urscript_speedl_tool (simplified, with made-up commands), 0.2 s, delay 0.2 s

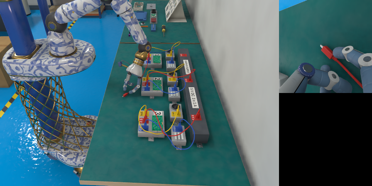R -82 746 1011, -41 77 -49, 50 63 59, 33, tips 0 29 102, 20 11 147, -20 11 147. Base. Camera 780, -1 61 80, 100 2 0

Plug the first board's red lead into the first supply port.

speedl(in_tool([-0.003, 0.023, 0.040, 0.00, 0.00, 0.00]), a=5)
rq_move(194)
set_thumb([0.000, 0.000, 0.000])
set_index([0.000, 0.000, 0.000])
set_middle([0.000, 0.000, 0.000])
set_base([0.000, 0.000, 0.00])
